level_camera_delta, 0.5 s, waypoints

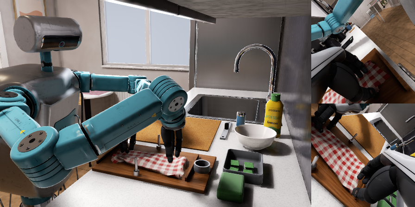R 42 321 651, 1 100 0, 30 0 96, 20, tips 15 29 124, 21 64 125, 4 64 125. L -100 377 823, -9 97 -23, 35 25 90, 36, tips 14 -22 124, 21 -73 125, 4 -73 125. Base. Camera 1322, 0 26 97, 100 1 0

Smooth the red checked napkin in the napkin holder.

R500500500500500500501t500501501i500501500m500501500 L487501505500500500503t502503501i500500500m500500500 B500500500
